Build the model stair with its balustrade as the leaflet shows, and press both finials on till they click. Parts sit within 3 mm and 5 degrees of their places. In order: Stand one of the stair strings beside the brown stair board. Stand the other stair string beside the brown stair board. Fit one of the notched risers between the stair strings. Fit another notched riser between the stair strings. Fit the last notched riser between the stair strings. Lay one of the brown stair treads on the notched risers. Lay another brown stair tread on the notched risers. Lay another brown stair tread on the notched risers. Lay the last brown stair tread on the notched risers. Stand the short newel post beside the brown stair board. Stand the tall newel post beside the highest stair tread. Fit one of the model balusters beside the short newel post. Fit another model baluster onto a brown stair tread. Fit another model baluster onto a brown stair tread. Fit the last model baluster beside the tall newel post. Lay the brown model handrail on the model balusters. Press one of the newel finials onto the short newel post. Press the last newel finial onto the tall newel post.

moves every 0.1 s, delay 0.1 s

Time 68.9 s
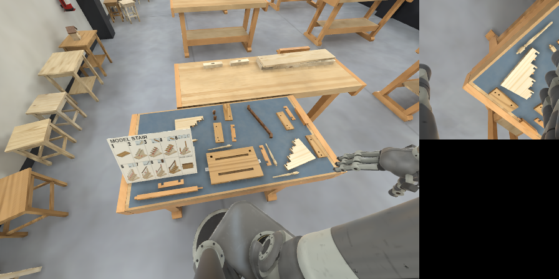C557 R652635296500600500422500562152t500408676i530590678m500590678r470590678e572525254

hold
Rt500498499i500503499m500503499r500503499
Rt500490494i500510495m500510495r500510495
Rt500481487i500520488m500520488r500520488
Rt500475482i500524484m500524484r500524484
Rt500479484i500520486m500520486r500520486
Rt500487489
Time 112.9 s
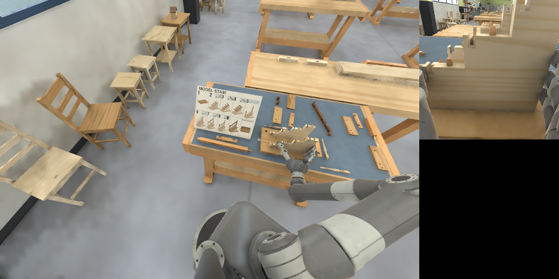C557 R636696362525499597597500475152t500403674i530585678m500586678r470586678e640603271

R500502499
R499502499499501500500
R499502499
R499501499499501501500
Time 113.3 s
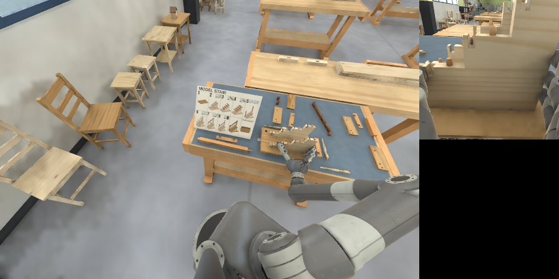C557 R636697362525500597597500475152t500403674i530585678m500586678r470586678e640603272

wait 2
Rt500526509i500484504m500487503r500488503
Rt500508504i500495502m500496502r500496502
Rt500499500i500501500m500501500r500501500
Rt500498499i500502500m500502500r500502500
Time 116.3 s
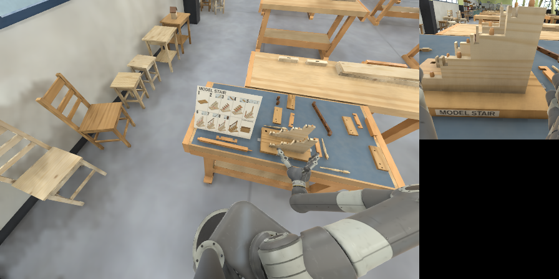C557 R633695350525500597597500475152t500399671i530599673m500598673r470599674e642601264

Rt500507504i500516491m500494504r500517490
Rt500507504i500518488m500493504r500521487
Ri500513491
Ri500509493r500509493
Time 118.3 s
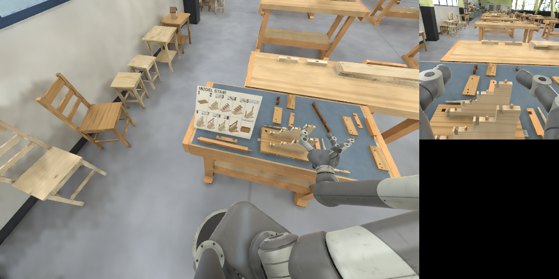C557 R633639350525501597597501475080t500439676i530624657m500542673r470625657e612544255

R501482500t500510500m500489487
R501490500t500510500m500496493
Rt500511494m500497498
Rt500512489m500498500
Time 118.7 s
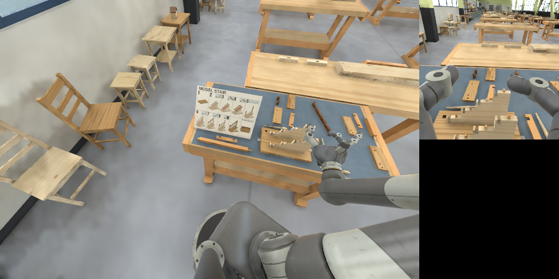C557 R633634350525501597597500475059t500450675i530624657m500533660r470625657e607540253

Rt500512485
Rt500512487
Rt500510496i500497503m500490496r500498502 B502500500
Rt500499500i500501500m500500499r500500499 B511500500
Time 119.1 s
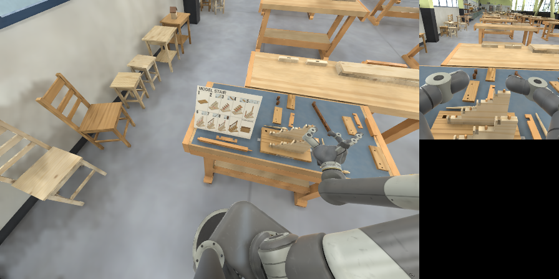C557 R633634350525500597597500475040t500466660i530624657m500529660r470624657e607540254

Rt500498498m500501500 B524500500
Rt500499497i500501499r500501499 B536500500
Rt500502497 B546500500
Rt500500501m500498500r500504497 B554500500
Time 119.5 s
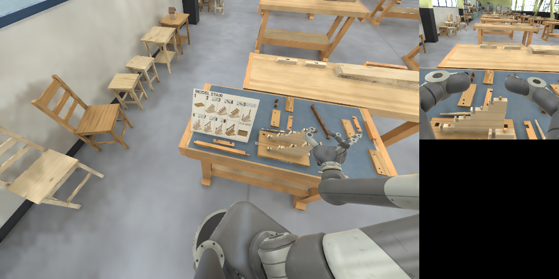C557 R633634350525500597597500475041t500465658i530624657m500530660r470622660e607540254

Rt500505499i500495504m500488496r500499500 B559500499
Rt500502500i500501500m500501500r500502498 B561500499
B561500500
B557500500
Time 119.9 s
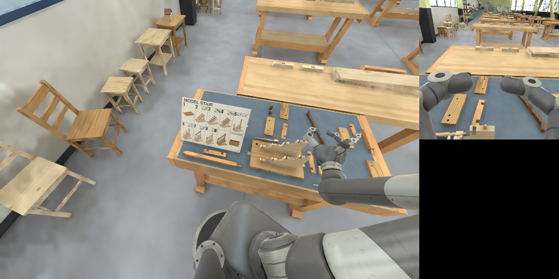C557 R633634350525501597597500475036t500468658i530624658m500527659r470624658e607540253

B551500500
B542500500
B532500500
B519500500
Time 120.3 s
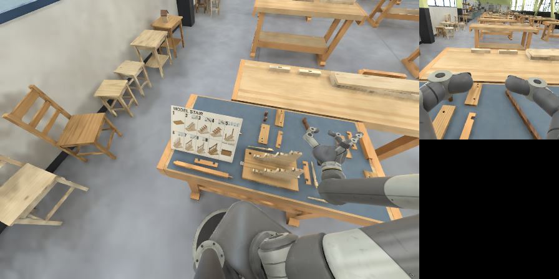C557 R633635350525501597597500475039t500468658i530625657m500530660r470625657e606540253

hold
hold
hold
hold
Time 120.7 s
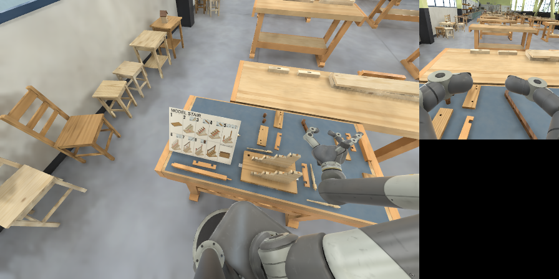C557 R633634350525500597597500475039t500468658i530625657m500530660r470625657e607540254

R498499506500498499500
R494497510501495497500
R489495516502491495500
R485494522503487494500
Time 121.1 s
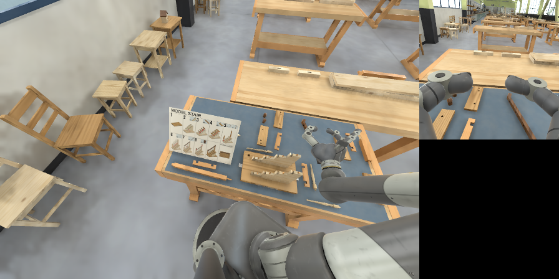C557 R630633354518498598598496482039t500468658i530625657m500530660r470625657e608541255

R479493529504482491500
R472494534504478488500
R469496534504475487500
R467499530504474486500
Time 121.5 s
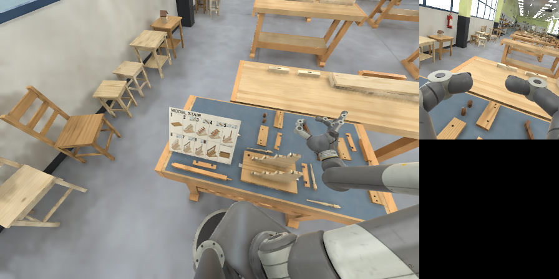C557 R618630368485492599597480513039t500468658i530625657m500530660r470625657e613547260

R466504525503475485500
R467508521502475485500
R469511517501476486500
R472514513500477486500
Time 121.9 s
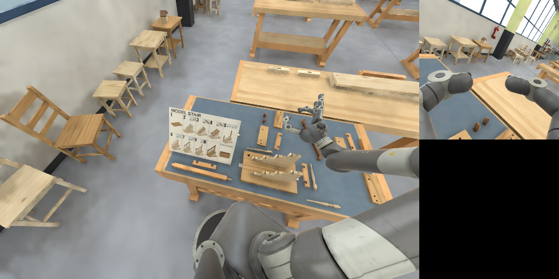C557 R602633377448496586579459546039t500468658i530625657m500530660r470625657e617554267

R473519509500477484500
R475523506500477483500
R478527504499476483500
R481529502498476482500
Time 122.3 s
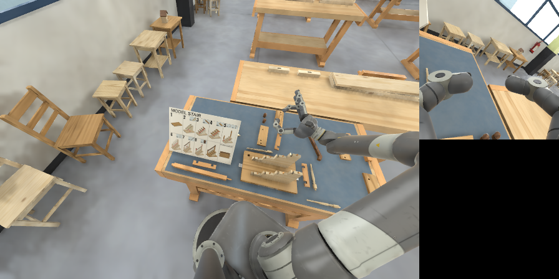C557 R591644380422513562545443569039t500468658i530625657m500530660r470625657e618561277

R486531500498477481500
R490532499498478481500
R496532498497479481500
R501531498497480481500
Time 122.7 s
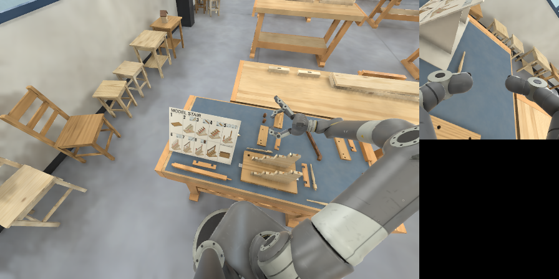C557 R586659379413538532502439579039t500468658i530625657m500530660r470625657e615568288

R505531499497480480500
R509532500497480478500
R514531502497480477500
R518529503497480477500
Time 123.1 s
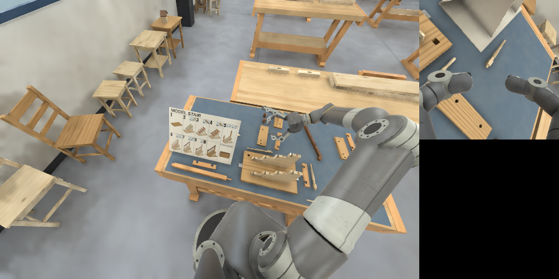C557 R591674378424565504460448575039t500468658i530625657m500530660r470625657e609575300

R521524505497481477500
R523520508497483477500
R526515511498483476500
R529512514498483475500
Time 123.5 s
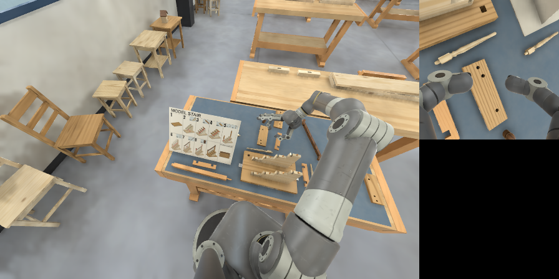C557 R602683381453587484426471561039t500468658i530625657m500530660r470625657e599581310

R530507517498483475500
R530504520498484475500
R525504518499487478500
R519505515499490483500
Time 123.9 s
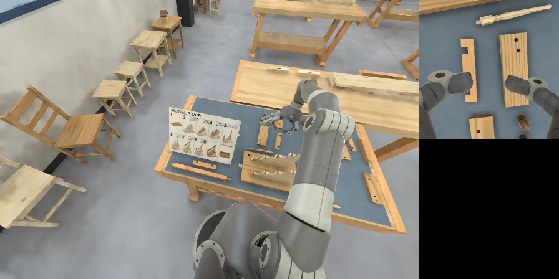C557 R616686389490596474409502542039t500468658i530625657m500530660r470625657e588589319

R513505510500493488500
R508506506500496493500
R504505502
R501505500500499499500
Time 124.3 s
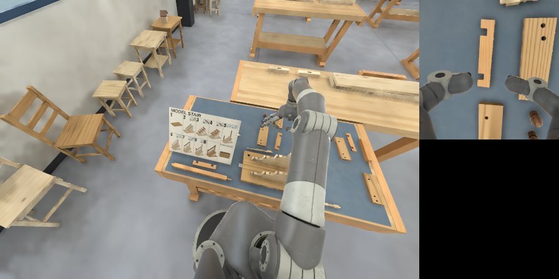C557 R620688392503596473408513536039t500468658i530625657m500530660r470625657e585593322

R500503500
hold
hold
hold
R505503495
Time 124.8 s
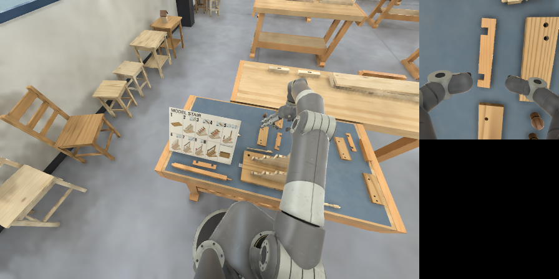C557 R620689392504596474407513535039t500468658i530625657m500530660r470625657e585593322

R511506489
R518509483
R522511478501501500500
R525512476
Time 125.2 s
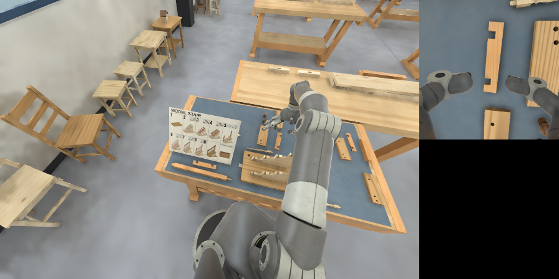C557 R626693386504596474407513535039t500468658i530625657m500530660r470625657e589589319

R527513474
R527514474
R526514475e511495492
R523514477500500499500
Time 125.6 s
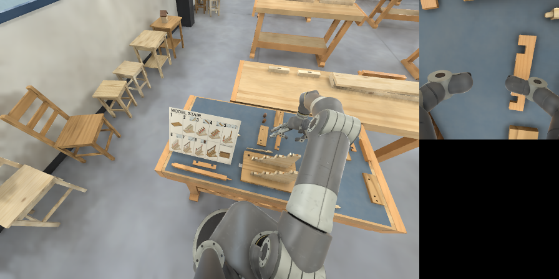C557 R637699375503597474408513536039t500468658i530625657m500530660r470625657e595586315

R518515482
R511515490
R504516496
R501515500
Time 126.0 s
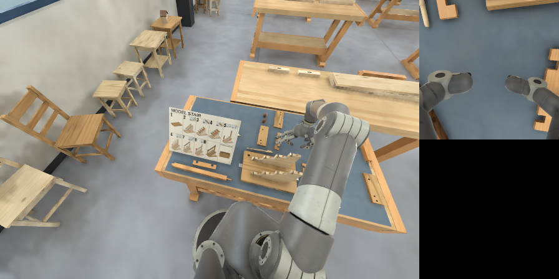C557 R644705369504597474408514536039t500468658i530625657m500530660r470625657e598589314

R502513500
R507510498
R513505496
R518502495r500498502
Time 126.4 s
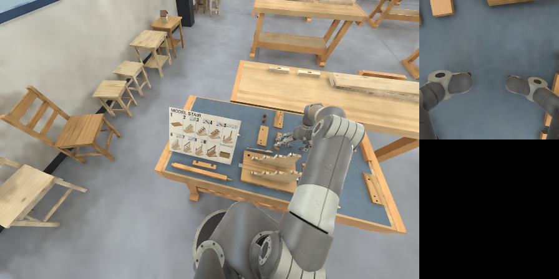C557 R646710368504597474408513536039t500468658i530625657m500530660r470627655e600592314

R521502494
R522501494r500496503
R523500493r500496503
R524500493r500495504
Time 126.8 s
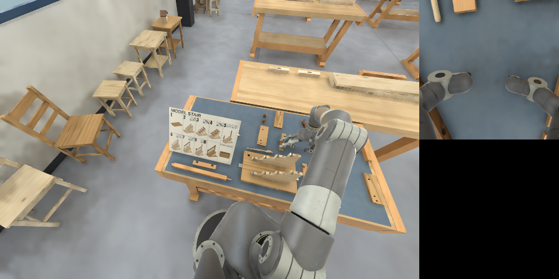C557 R655711366504597475408513536039t500468658i530625657m500530660r470627655e605596312

R522501494r500496504
R515500496
R508498498
R502493499
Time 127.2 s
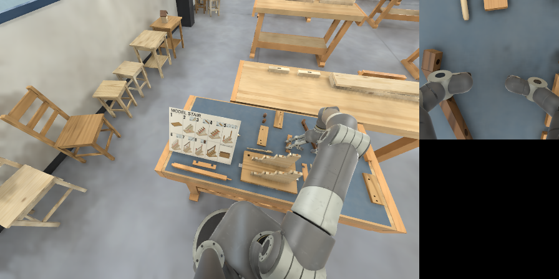C557 R663710364504597475408513536039t500468658i530625657m500530660r470626656e608599311

R498488500
R497486501r500499500
R498488501r500502498
R499493500
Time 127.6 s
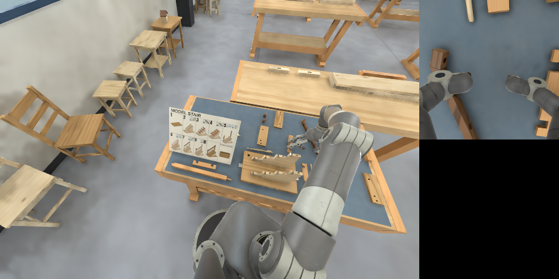C557 R663705364504597475408514536039t500468658i530625657m500530660r470622659e607595310

hold
hold
hold
R496499504501500500500
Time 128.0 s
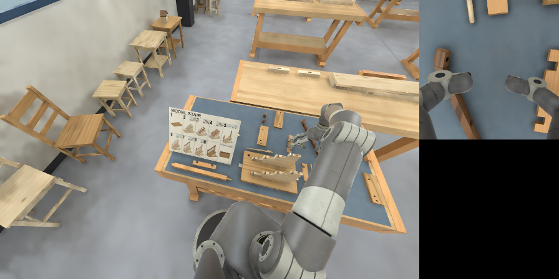C557 R663704364504597474408514536039t500468658i530625657m500530660r470624657e607594310

R491498507503500501500
R484496513506500501500
R477495517508501501500
R471494522510501502500
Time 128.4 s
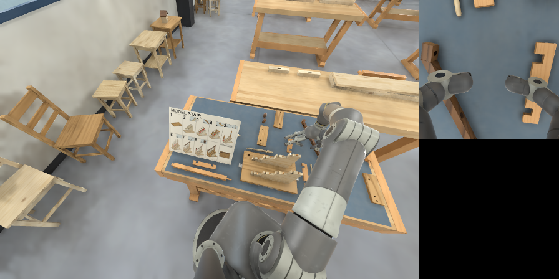C557 R656703369503598482408510538039t500468658i530625657m500530660r470624657e605589310

R467495526511500502500
R471497523510500502500
R477501517508500502500
R485505512506500501500
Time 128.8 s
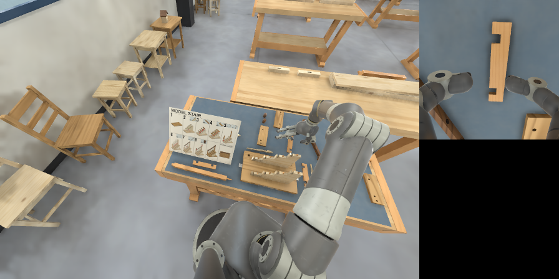C557 R644702379501600496408502539039t500468658i530625657m500530660r470624657e602581308

R491506508504500501500
R495506504
R499505501
R500503500501500500500
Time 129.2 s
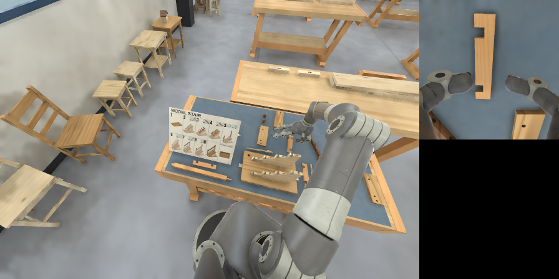C557 R641705382500600499408500539039t500468658i530625657m500530660r470624657e602582309

hold
hold
R501503499
R503507498
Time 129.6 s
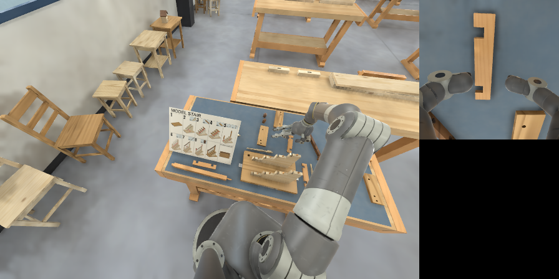C557 R641705382500600500408500539039t500468658i530625657m500530660r470624657e602582309

R503511497
R503514498500499500500
R502515499
R501514499
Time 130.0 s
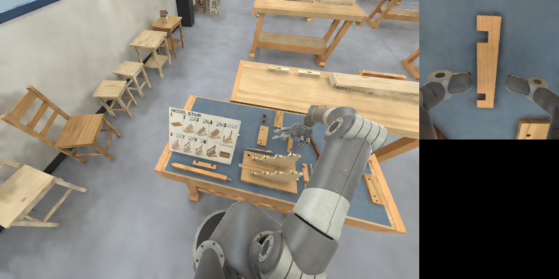C557 R642711381500600500407500538039t500468658i530625657m500530660r470624657e604586309

R500512500
R499511500
R500507500
R500504500
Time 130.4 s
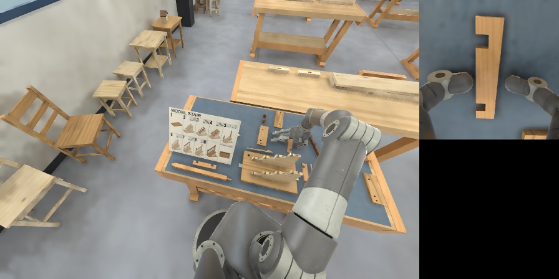C557 R642716381500600500407500538039t500468658i530625657m500530660r470624657e604589310

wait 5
R500501500
hold
Rt500505500m500496500
hold
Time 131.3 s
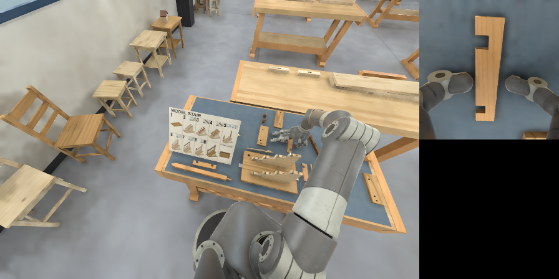C557 R642716381500600500407500538039t500468658i530625657m500530660r470624657e604589310

Rm500496500
Rt500503500m500496500
Rt500503500m500496501
Rm500496501
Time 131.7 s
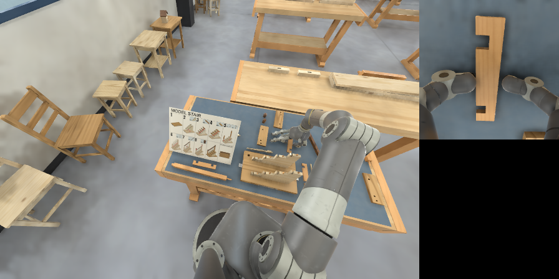C557 R642716381500600500407500538030t500472658i530625657m500525660r470624657e604589310

Rt500503500m500495500
Rt500503500m500495500
Rt500499500m500499500
Rt500501499i500498502m500497499r500498502
Ri500493506m500496497r500493506
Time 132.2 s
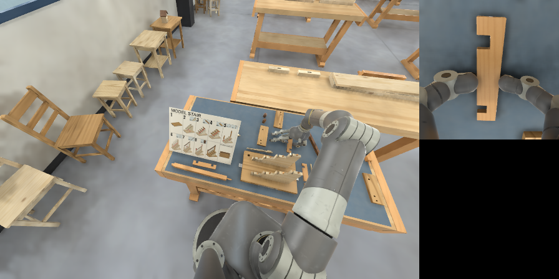C557 R642716381500600500407500538025t500474658i530625657m500522660r470624657e604589310

Rt500502499m500496498
Rt500503499i500492506m500495498r500492506
Ri500492506r500492506
R501501499i500492506m500496499r500492506
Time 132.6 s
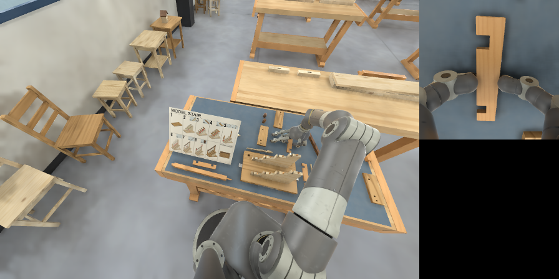C557 R642716381499600500407499538023t500474658i530618663m500520659r470618663e604589310

Ri500492506r500492506
hold
R501499500t500504499i500492505m500496499r500492505
R501498499
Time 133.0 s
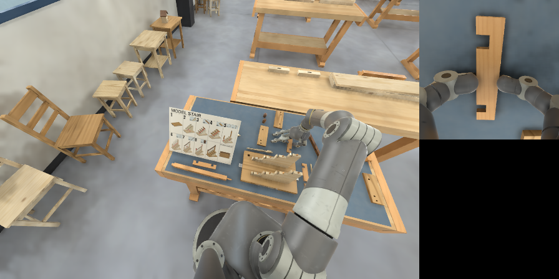C557 R642716381499600501407499538021t500475658i530613666m500520659r470613666e605589310

R502496499i500492505m500496499r500492505
R502493499t500504498i500492505m500494498r500492505
R501492500i500492505r500492505
R500492500i500492505r500492505
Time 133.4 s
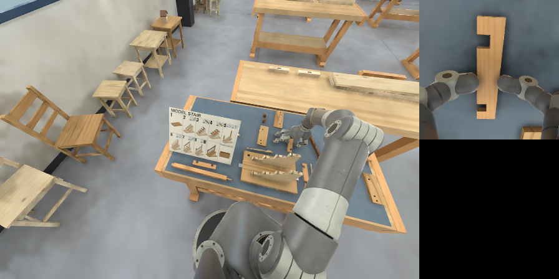C557 R642713381500600500407500538021t500475658i530604671m500520660r470604672e604587309

R499491498500500501500i500492504r500493504
R499488496501500503500
R500484493503500507500
R500482490504499510500i500497501r500498501
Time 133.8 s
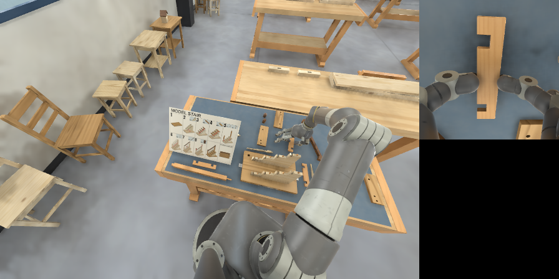C557 R642708379495600502408494538021t500476658i530597675m500520660r470598675e607583306

R499482485505499515500
R497481481507498520500
R497481477508498523500
R498481476509498525500
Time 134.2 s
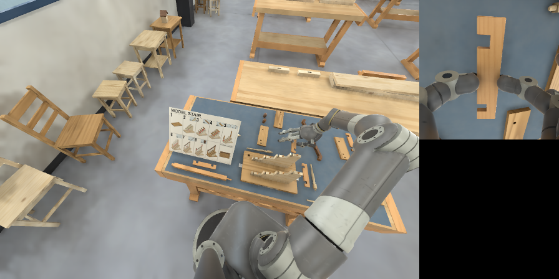C557 R640700371469594511412467533021t500476658i530595676m500520660r470597676e619580293

R497482476509498526500
R497483476509498526500
R497483476509498526500
R496483476508498526500
